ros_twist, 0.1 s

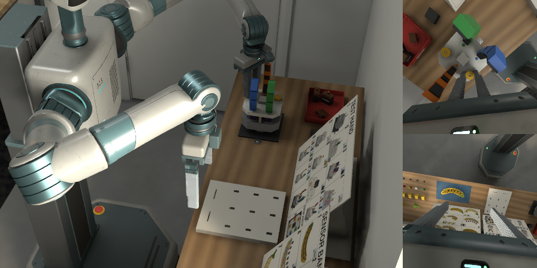R 483 -360 414, 0 0 -100, 0 100 0, 128. L 501 328 128, 0 0 -100, -60 -80 0, 26. Base. Camera 702 -1270 1435, -17 71 -68, 98 22 -1

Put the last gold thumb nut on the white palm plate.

right_twist: {linear: {x: 0.000, y: 0.000, z: 0.000}, angular: {x: 0.00, y: 0.00, z: 0.00}}
right_gripper: {position: 0.128}
left_twist: {linear: {x: -0.005, y: 0.000, z: -0.001}, angular: {x: -0.03, y: -0.03, z: 0.20}}
left_gripper: {position: 0.000}
cmd_vel: {linear: {x: 0.000, y: 0.000}, angular: {z: 0.00}}
